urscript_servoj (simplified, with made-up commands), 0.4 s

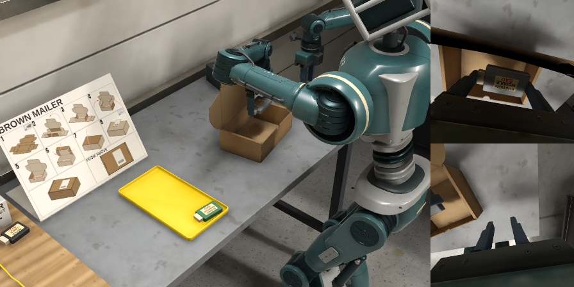R joints 88 57 -91 120 87 -88 64, 389 -215 160, 1 0 -100, 0 -100 0, 36. L joints 96 7 -108 83 99 -73 83, 458 -28 122, 0 -1 -100, 16 -99 1, 98. Torso joints 410. Base. Camera -489 1277 1120, 54 -61 -59, -76 -65 -1
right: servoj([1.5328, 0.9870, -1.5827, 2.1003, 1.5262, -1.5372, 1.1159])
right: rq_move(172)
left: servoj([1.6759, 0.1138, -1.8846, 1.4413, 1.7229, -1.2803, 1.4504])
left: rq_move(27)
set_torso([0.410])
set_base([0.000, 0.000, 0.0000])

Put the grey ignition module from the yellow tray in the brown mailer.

right: servoj([1.5328, 0.9877, -1.5825, 2.1012, 1.5264, -1.5369, 1.1161])
left: servoj([1.5726, 0.0900, -1.9296, 1.3862, 1.6456, -1.2117, 1.4437])
left: rq_move(50)
set_base([0.000, 0.000, 0.0002])
